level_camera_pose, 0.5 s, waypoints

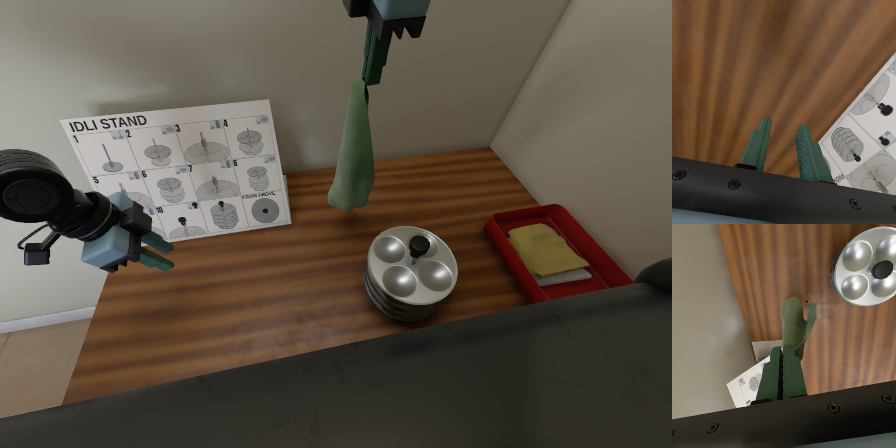R 50 169 389, -5 98 19, 26 20 -95, 2. L -315 423 241, 24 97 10, -35 -1 94, 29. Base. Camera 567, 0 80 60, 100 0 0
R513542347495598519526520405002 L421606310524597510465499594029 B500500500

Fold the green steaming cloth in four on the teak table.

R512542347495598519526520405004 L421606310524597509466500594029 B493541500
